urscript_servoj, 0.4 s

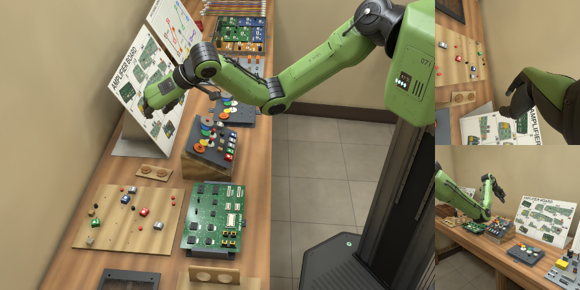R joints 35 26 102 -96 -18, 593 -398 235, -1 -54 -84, 100 0 0, 16, tips 15 25 124, 15 69 125, 7 43 75, -10 40 66. Torso joints 714. Base. Camera 895 496 894, -36 -68 -64, -87 49 -2
servoj([0.6154, 0.4497, 1.7774, -1.6772, -0.3172])
rq_move(212)
set_thumb([0.015, 0.025, 0.124])
set_index([0.015, 0.069, 0.125])
set_middle([0.007, 0.043, 0.075])
set_ring([-0.010, 0.040, 0.066])
set_torso([0.714])
set_base([0.000, 0.000, 0.0000])

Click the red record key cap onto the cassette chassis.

servoj([0.6162, 0.4476, 1.7736, -1.6742, -0.3183])
set_thumb([0.015, 0.024, 0.124])
set_ring([-0.010, 0.040, 0.067])
set_base([0.013, 0.000, 0.0083])
